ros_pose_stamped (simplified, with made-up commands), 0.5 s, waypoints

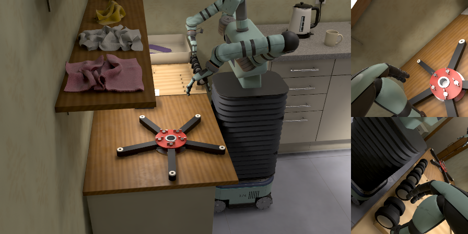R 254 -440 110, 7 -1 -100, -1 100 -1, 58, tips 13 4 105, 20 75 105, 6 75 105. L 360 469 311, 0 0 -100, -98 -18 0, 81, tips 13 10 103, 18 -89 104, 3 -90 105. Base. Camera 614 1948 1123, -8 -84 -54, -99 10 0
right_pose: {position: {x: 0.2536, y: -0.4404, z: 0.1101}, orientation: {x: -0.004, y: 0.999, z: -0.005, w: 0.036}}
right_gripper: {position: 0.0578}
right_thumb: {thumb_x: 0.0126, thumb_y: 0.0042, thumb_z: 0.1048}
right_index: {index_x: 0.0197, index_y: 0.0746, index_z: 0.1055}
right_middle: {middle_x: 0.0056, middle_y: 0.0747, middle_z: 0.1051}
left_pose: {position: {x: 0.3603, y: 0.4687, z: 0.3114}, orientation: {x: 0.767, y: -0.641, z: -0.002, w: 0.000}}
left_gripper: {position: 0.0806}
left_thumb: {thumb_x: 0.0127, thumb_y: 0.0104, thumb_z: 0.1033}
left_index: {index_x: 0.0178, index_y: -0.0891, index_z: 0.1043}
left_middle: {middle_x: 0.0034, middle_y: -0.0895, middle_z: 0.1052}
base: {forward: 0.0000, left: 0.0000, turn_left: 0.000}

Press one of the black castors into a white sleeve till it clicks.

right_pose: {position: {x: 0.2536, y: -0.4382, z: 0.0749}, orientation: {x: -0.007, y: 0.999, z: -0.013, w: 0.040}}
right_thumb: {thumb_x: 0.0127, thumb_y: 0.0045, thumb_z: 0.1048}
right_index: {index_x: 0.0197, index_y: 0.0747, index_z: 0.1055}
right_middle: {middle_x: 0.0056, middle_y: 0.0749, middle_z: 0.1052}
left_pose: {position: {x: 0.3607, y: 0.4687, z: 0.3113}, orientation: {x: 0.767, y: -0.641, z: -0.001, w: 0.000}}
left_thumb: {thumb_x: 0.0127, thumb_y: 0.0103, thumb_z: 0.1033}
left_index: {index_x: 0.0178, index_y: -0.0890, index_z: 0.1043}
left_middle: {middle_x: 0.0034, middle_y: -0.0895, middle_z: 0.1053}
